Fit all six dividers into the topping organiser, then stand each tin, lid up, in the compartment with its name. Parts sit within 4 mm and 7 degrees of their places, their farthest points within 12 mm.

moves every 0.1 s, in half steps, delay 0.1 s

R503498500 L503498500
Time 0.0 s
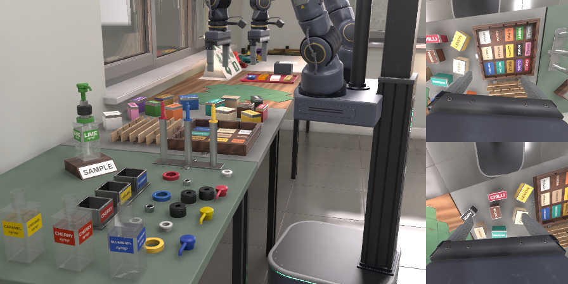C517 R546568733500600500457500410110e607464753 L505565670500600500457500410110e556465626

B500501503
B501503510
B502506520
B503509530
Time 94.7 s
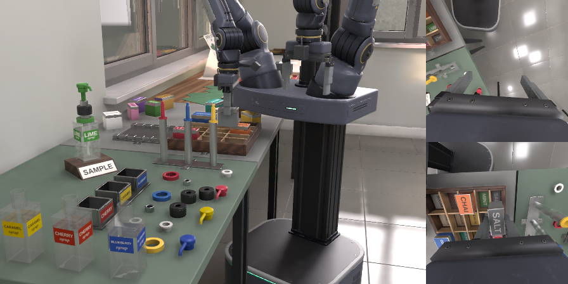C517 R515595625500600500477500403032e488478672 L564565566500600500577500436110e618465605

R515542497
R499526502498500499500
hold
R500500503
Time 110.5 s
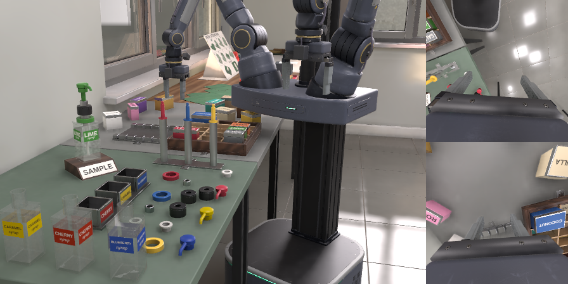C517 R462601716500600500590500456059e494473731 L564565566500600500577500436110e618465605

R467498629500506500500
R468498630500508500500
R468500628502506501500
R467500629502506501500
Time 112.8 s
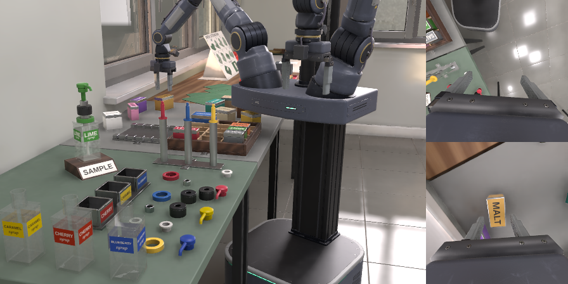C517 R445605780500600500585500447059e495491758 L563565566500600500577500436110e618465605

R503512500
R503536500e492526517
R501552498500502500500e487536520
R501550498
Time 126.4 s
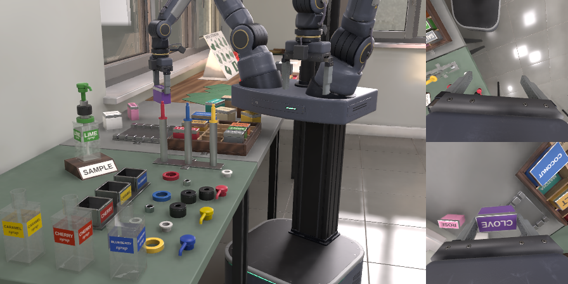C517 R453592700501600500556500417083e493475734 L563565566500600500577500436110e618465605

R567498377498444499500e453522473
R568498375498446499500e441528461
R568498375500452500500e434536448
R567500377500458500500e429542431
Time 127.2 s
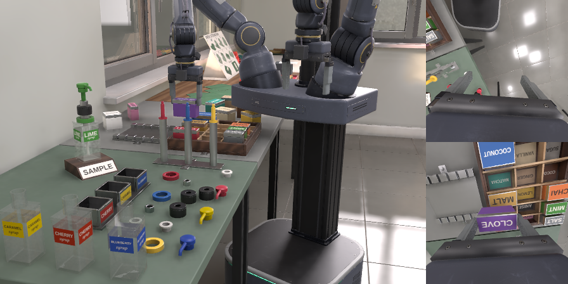C517 R479594651501600501596500471083e469488712 L564565566500600500577500436110e618465605

R510542485
R503528500
R500512503
R500500503
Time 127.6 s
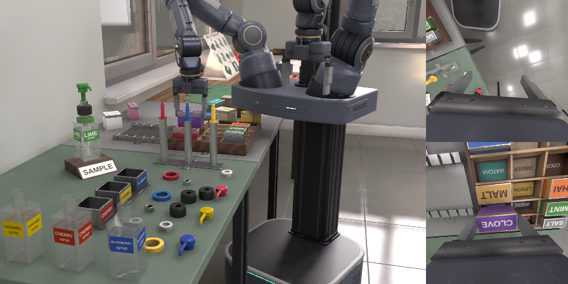C517 R482603645500600501597500475083e464495703 L564565566500600500577500436110e618464605

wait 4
R500498503
hold
hold
hold
R500506503
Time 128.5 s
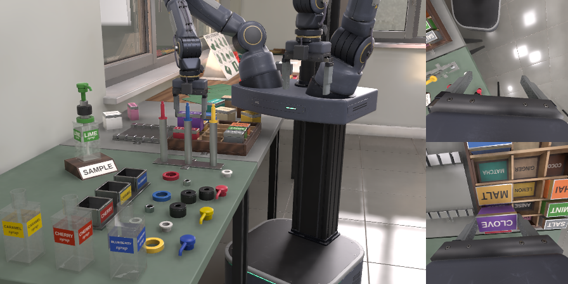C517 R482603645500600501597500475083e463496704 L564565566500600500577500436110e618464605

R500514503
R500524500
R500530500
R502532501
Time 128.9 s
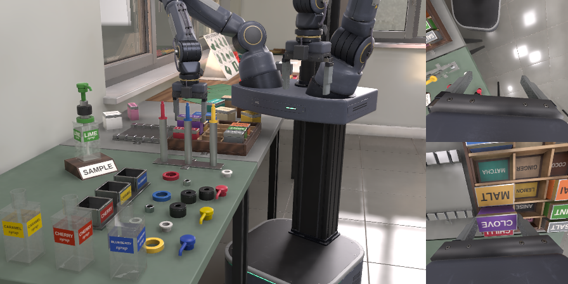C517 R482607645500600501597500475083e462497702 L564565566500600500577500436110e618464605

R502530501
R502522501
R502518501500500500512
R502510501
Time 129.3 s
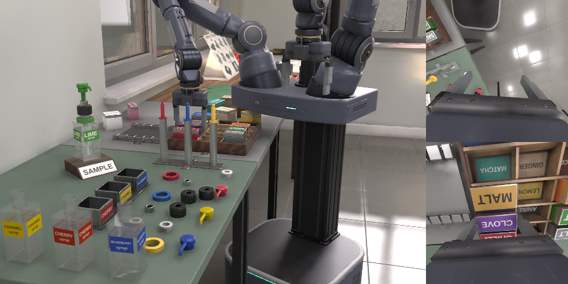C517 R482613646500600501597500475083e460502699 L564565566500600500577500436110e618464605

hold
hold
hold
hold
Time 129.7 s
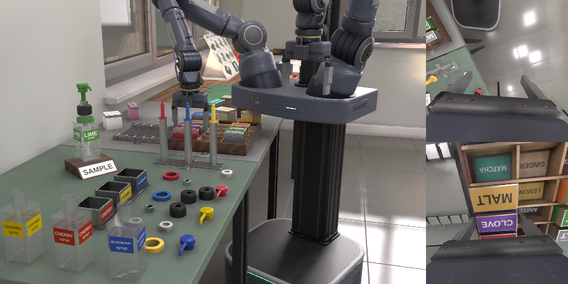C517 R482614646500600501597500475095e459503699 L564565566500600500577500436110e618464605

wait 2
R502474501e506490515
R498450506500502500460
R483436528500514500460
R464440553500528500460
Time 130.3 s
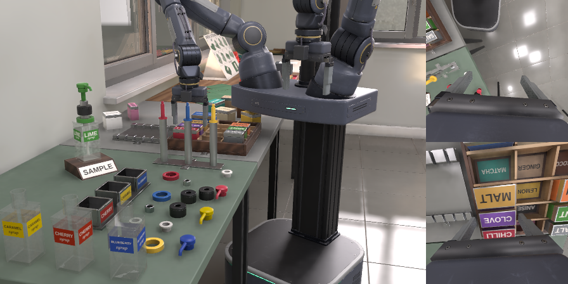C517 R481608646500600500596500473095e461500702 L564565566500600500577500436110e618465605

R443458582500550500500
R428480601500568500467e549456587
R423494610500584500500e545466579
R423498610500590500500e544472563
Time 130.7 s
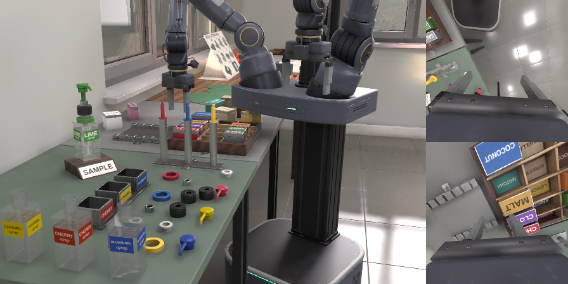C517 R469601664500600500579500438055e470489718 L564565566500600500577500436110e618465605

R427498603500592500500e538476545
R429500600500594500500e534482537
R434498596502592501500e525488530
R436498594502590501500
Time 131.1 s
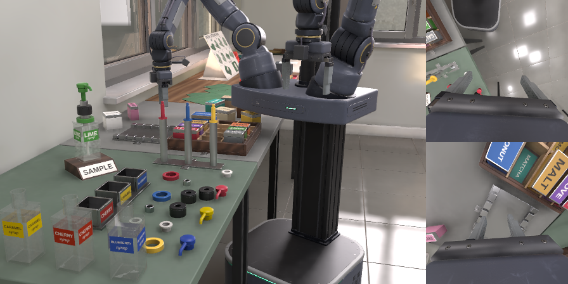C517 R454601685501600500523499403047e479483729 L564565566500600500577500436110e618465605

R434498593502592501500
R433500595500592500500
R433498598499590502500
R428498604500590503500e497516526
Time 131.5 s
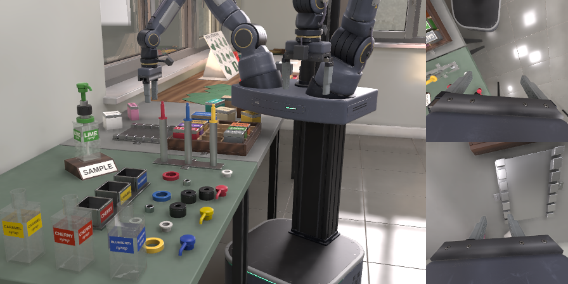C517 R440601704501600500459500409047e482483733 L564565566500600500577500436110e618465605

R425498609502586501500e491526528
R428502604500576500500
R434504593500562500500
R446508578502546501500
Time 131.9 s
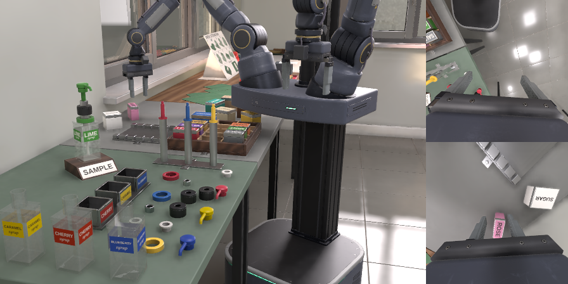C517 R424601726501600499415500447047e480488739 L563565566500600500577500436110e618465605

R461516556502526501500
R477522535
R490516515500502503500
R499508504
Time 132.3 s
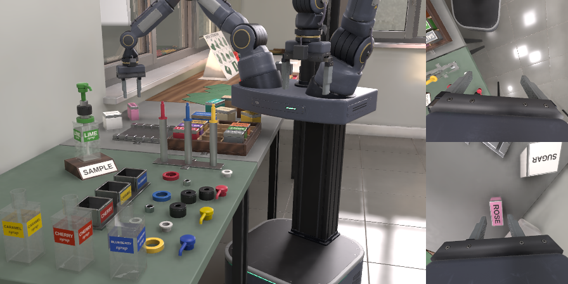C517 R417605736501600500407500462047e476494742 L563565566500600500577500436110e618465605

hold
hold
hold
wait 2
R506496499
